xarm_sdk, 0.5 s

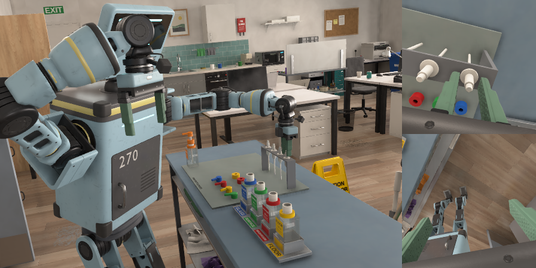R 361 -269 1335, 0 0 -100, 0 -100 0, 110. L 449 544 1012, -1 0 -100, 71 -71 -1, 28. Base. Camera 886 -922 1515, -49 84 -25, 87 48 -9
right.set_servo_cartesian([361.2, -268.7, 1334.6, -180.0, -0.1, -0.1])
right.set_gripper_position(850)
left.set_servo_cartesian([448.9, 543.5, 1012.0, -179.7, 0.4, 45.0])
left.set_gripper_position(215)
base.move(0.0, 0.0, 0.0)

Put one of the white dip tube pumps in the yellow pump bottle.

right.set_servo_cartesian([361.0, -268.8, 1334.7, -180.0, -0.1, -0.1])
left.set_servo_cartesian([449.2, 543.8, 1000.7, -179.8, 0.2, 45.0])
